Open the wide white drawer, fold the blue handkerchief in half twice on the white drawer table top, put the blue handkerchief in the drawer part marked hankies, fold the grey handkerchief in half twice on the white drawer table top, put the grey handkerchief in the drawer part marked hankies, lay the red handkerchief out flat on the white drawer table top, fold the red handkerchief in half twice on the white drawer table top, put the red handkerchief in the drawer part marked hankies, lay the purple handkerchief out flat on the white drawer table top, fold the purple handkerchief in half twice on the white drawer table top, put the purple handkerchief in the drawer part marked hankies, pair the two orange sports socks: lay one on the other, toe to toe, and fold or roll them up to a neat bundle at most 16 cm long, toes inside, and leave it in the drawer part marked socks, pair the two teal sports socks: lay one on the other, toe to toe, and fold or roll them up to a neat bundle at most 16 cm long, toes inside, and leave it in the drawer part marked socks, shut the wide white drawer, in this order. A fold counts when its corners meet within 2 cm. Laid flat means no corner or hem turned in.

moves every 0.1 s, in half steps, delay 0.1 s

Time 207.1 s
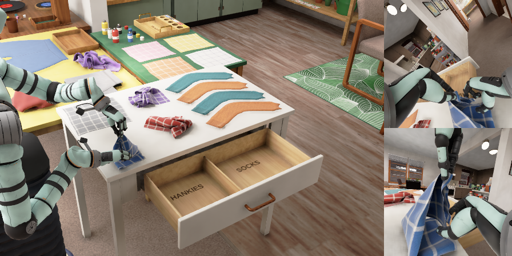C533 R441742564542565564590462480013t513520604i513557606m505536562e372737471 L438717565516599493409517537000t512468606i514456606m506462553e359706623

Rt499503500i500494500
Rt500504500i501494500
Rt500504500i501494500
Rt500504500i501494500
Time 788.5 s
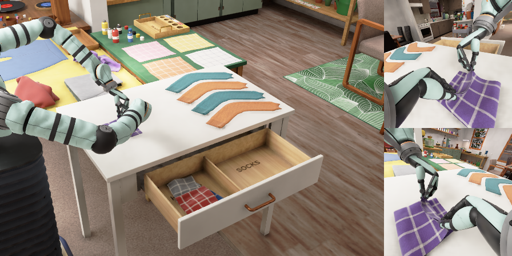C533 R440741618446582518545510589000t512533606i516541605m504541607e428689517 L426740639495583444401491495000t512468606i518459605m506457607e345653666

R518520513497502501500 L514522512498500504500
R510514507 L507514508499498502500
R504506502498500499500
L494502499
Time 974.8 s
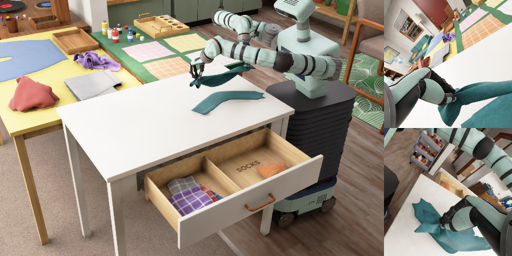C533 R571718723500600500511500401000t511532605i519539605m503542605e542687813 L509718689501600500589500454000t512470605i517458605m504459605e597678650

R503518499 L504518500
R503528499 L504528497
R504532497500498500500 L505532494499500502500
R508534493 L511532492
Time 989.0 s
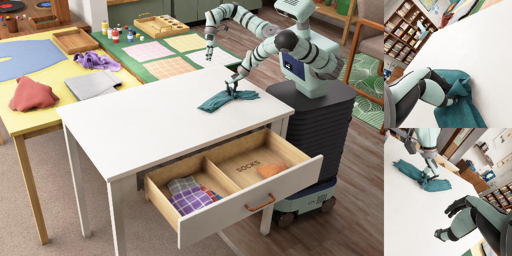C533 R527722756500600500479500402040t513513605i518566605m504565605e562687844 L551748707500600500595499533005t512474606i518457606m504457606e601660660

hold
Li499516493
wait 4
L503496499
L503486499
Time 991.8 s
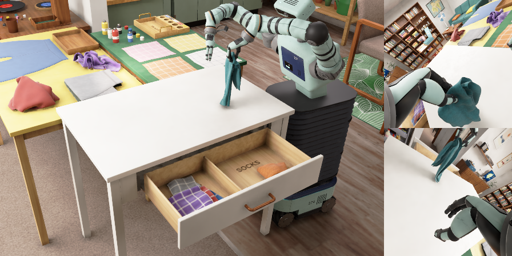C533 R527722756500600500479500402040t513513605i518566605m504565605e562687844 L549695695495599513595500532004t512474606i518458606m504457606e627646644

L501450480506500501500
L502460483
L503472486502500501500
hold
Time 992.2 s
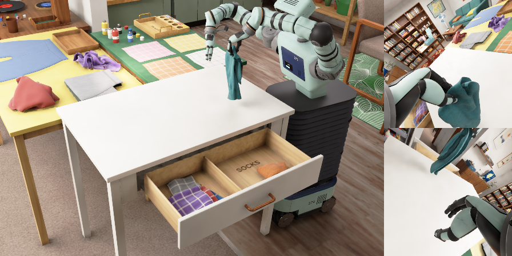C533 R527722756500600500479500402040t513513605i518566605m504565605e562687844 L549687692495599516595500532004t512474606i518458606m504457606e629645642

L503494499
hold
hold
hold
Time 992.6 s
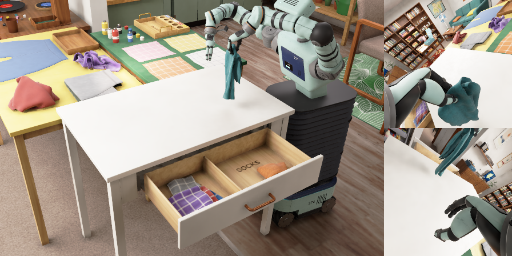C533 R527722756500600500479500402040t513513605i518566605m504565605e562687844 L549687691495599516595500532004t512474606i518458606m504457606e630645642

hold
hold
hold
hold
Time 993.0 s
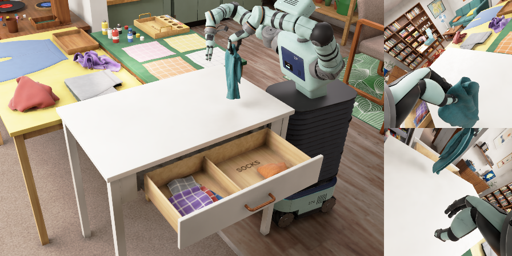C533 R527722756500600500479500402040t513513605i518566605m504565605e562687844 L549687691495599516595500532004t512474606i518458606m504457606e630645642

hold
hold
hold
hold
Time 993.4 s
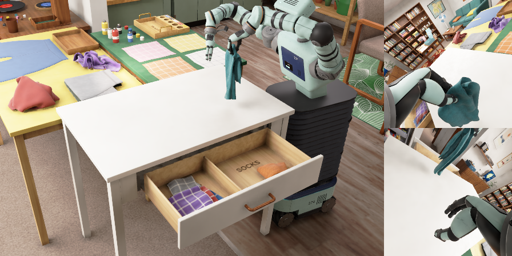C533 R527722756500600500479500402040t513513605i518566605m504565605e562687844 L549687691495599516595500532004t512474606i518458606m504457606e630645642

hold
hold
hold
hold
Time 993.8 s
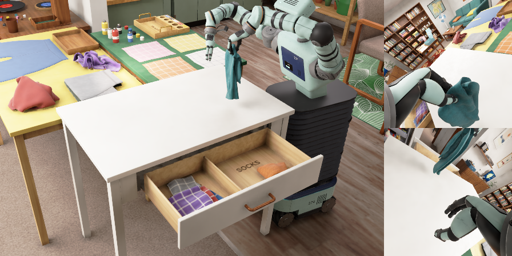C533 R527722756500600500479500402040t513513605i518566605m504565605e562687844 L549687691495599516595500532004t512474606i518458606m504457606e630645642

hold
hold
hold
hold
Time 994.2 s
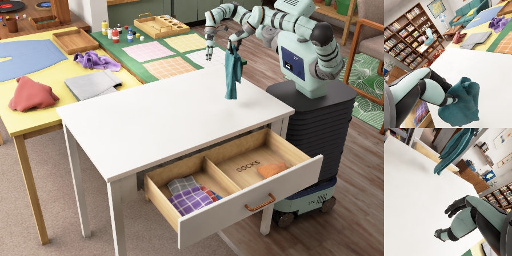C533 R527722756500600500479500402040t513513605i518566605m504565605e562687844 L549687691495599516595500532004t512474606i518458606m504457606e630645642

L504496482502498501500
L506494465504496502500
L510494449504494500500
L513494437504490500500
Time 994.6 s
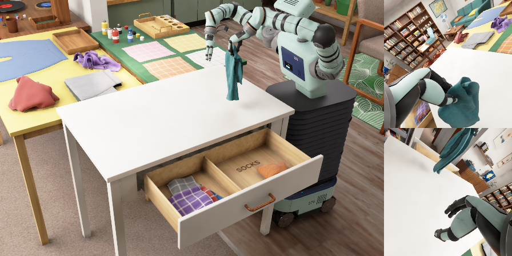C533 R527722756500600500479500402040t513513605i518566605m504565605e562687844 L549686686494598517594500534004t512474606i518458606m504457606e631646639

L515494434504490500500
L515494434504490500500e532514471
L515494434504490500500e531514473
L514494436504490500500e529518472
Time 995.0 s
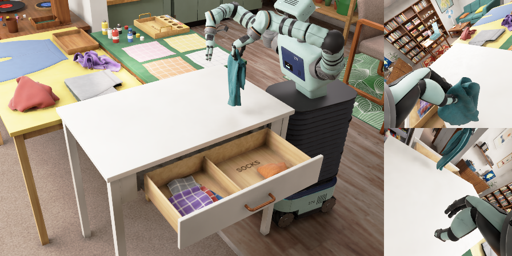C533 R527722756500600500479500402040t513513605i518566605m504565605e562687844 L552686672493598521591498541004t512474606i518458606m504457606e638650632

L515496434506490501500e527520473
L518498433504490500500
L520496434504490500500
L519496436504492500500
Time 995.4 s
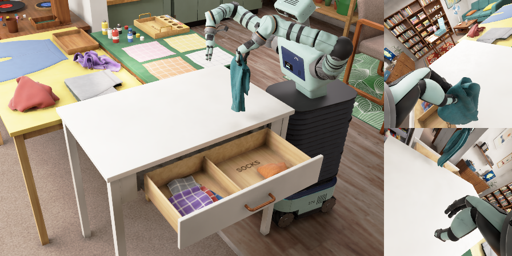C533 R527722756500600500479500402040t513513605i518566605m504565605e562686844 L555685657491597524588497548004t512474606i518458606m504457606e646654626

L519498436504492502500
L519498436504490502500
L519496436504490500500
L519496436504490500500
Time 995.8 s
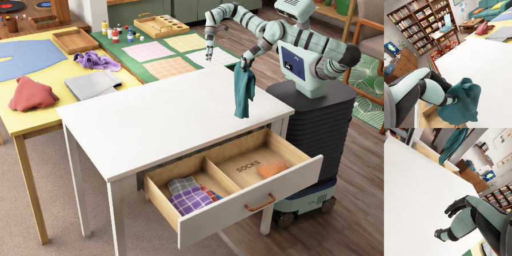C533 R527722756500600500479500402040t513513605i518566605m504565605e562686844 L558685643488595527585495553004t512474606i518458606m504457606e653659621

L518498437504490500500
L518498437504490502500
L518502437504490502500
L516508436504490500500
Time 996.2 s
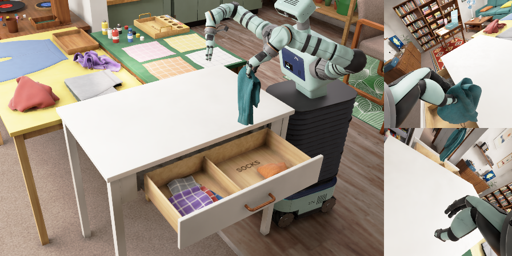C533 R527722756500600500479500402040t513513605i518566605m504565605e562686844 L562685629485594530580494559004t511474606i518458606m504457607e658663618

L513518433506488501500
L512528435506488501500
L511536443504488500500e512514495
L509542455504490502500e509512496
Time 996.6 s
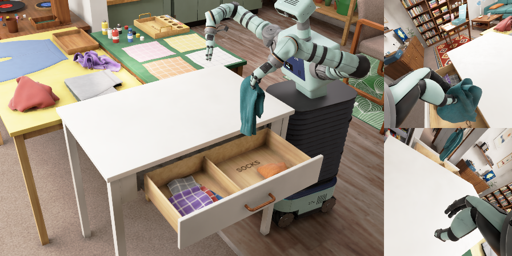C533 R527722756500600500479500402040t513513605i518566605m504565605e562686844 L564691615483593533575491565004t511474606i518458605m504457607e662667616

L506544474502492501500
L505548489503494499500
L505556498504496497500
L504564502
